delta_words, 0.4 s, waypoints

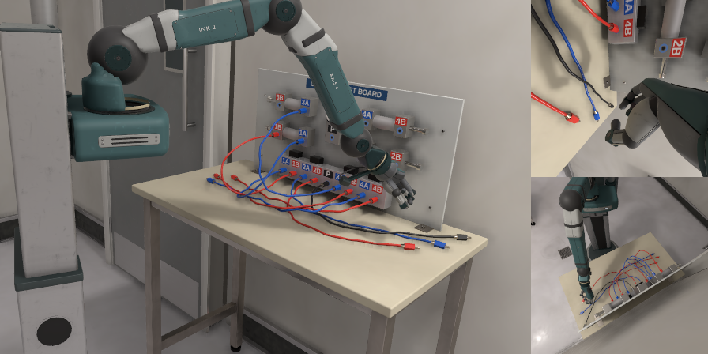R 396 442 1180, 57 72 -38, 49 7 87, 14, tips 17 26 106, 17 68 107, 6 43 74. Base. Camera 1396, 2 31 95, 100 -5 0

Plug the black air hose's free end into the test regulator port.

R right 79 down 51 away 48 tipaway 4 cw 1 tipright 2 open 1t500499500i500500500m500500500 B500500500
